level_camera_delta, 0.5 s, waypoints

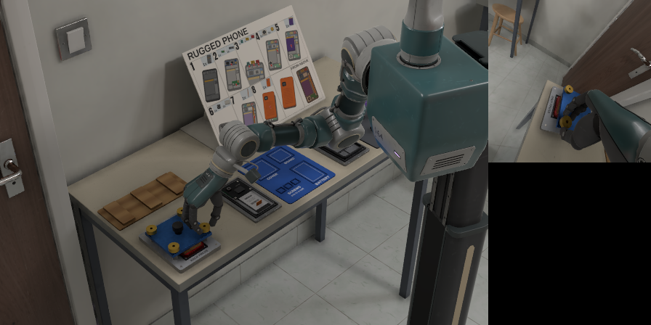R -119 1146 1301, 0 100 1, -89 1 -46, 20, tips 16 30 124, 25 65 126, 6 65 126, -10 43 56, -22 42 51. Base. Camera 1205, -1 60 80, 100 2 0

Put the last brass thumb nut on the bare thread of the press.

R500501499500400500513t499494500i499506499m500508499r500499504l501497503 B500500500
